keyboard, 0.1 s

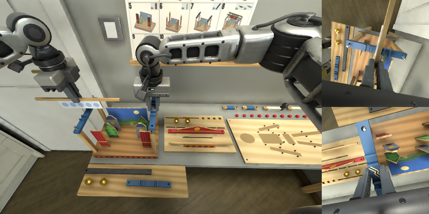R -28 343 318, 0 100 0, -100 0 2, 19. L -294 295 318, 1 100 0, 1 0 100, 7. Base. Head -7 47. Camera 592, 0 73 68, 100 0 0

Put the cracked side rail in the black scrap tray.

R> r1 x8 L> x7
